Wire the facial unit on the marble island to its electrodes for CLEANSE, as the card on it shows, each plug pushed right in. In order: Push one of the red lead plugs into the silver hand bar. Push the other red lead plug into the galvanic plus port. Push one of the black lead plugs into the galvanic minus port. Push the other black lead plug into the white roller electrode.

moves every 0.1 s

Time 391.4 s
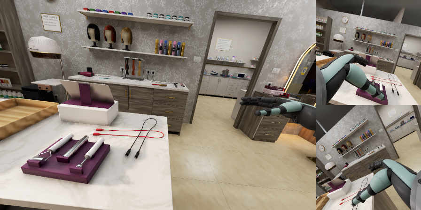C521 R564524322407520531532501595081t513490603i520589604m505590605e630577263 L412529271573540556549527417080t513510603i520411604m505411605e375576183

R500499499 L500499499
hold
Li501500500
Lm501500500
Li502500500m502500500
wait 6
Ri501500500
Rm501500500
Ri502500500m502500500
hold
hold
hold
hold
hold
L501499499
L501502502500502503500
L501507508500506507500e499503512
L503513514499509511500e499505522
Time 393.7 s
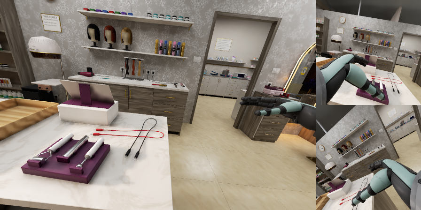C521 R564524322407520531532501595081t513490603i520589604m505590605e630577263 L412531273573544552544529415080t513510603i520411604m505411605e375577186

L507518519500513516500e499504527
L513522524501518521500e499503533
L518526527502523525500
L524528529504527528500
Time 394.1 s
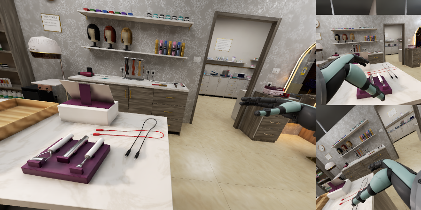C521 R564524322407520531532501595081t513490603i520589604m505590605e630577263 L417542283568566534509538408080t513510603i520411604m505411605e374578200

R501498498 L530529530507532530500e505493549
L536528529509536532500e507486551
L538526526512538533500e510481550
L536525523513539532500e513477547
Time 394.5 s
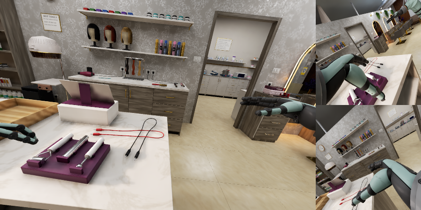C521 R564524322407520531532501595081t513490603i520589604m505590605e630577263 L431556295542590514443538427080t513510603i520411604m505411605e377572222

L533522519513538529500e515473543
L528518516513537526500e515472537
L522515513512533523500e515473530
L516511509510528519500e514476523
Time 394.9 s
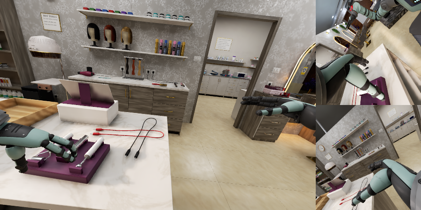C521 R564523322407520531532501595081t513490603i520589604m505590605e630577262 L443565303510598517404514477080t513510603i520411604m505411605e384560238

L510507506507522515500e512480517
L506504504505515510500e509486512
L503501502503508505500e506493508
L500499499501503502500
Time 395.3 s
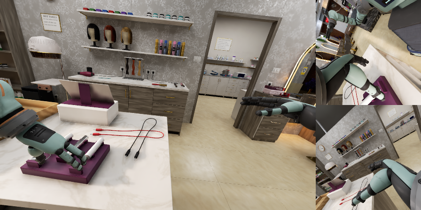C521 R564524322407520531532501595081t513490603i520589604m505590605e630577263 L446568306499597523400499502080t513510603i520411604m505411605e387553243

L499499498
hold
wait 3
L499498498
L499497497
